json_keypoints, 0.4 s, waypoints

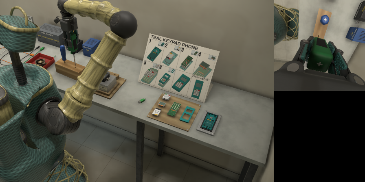R 473 124 251, 1 2 -100, 100 9 2, 42. Base. Camera -521 -1081 1192, 61 45 -65, 60 -80 1
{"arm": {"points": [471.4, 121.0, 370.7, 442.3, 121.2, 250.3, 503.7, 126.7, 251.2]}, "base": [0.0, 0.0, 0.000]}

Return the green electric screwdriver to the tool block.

{"arm": {"points": [471.5, 120.7, 329.3, 448.1, 121.0, 209.0, 497.4, 126.2, 209.6]}}
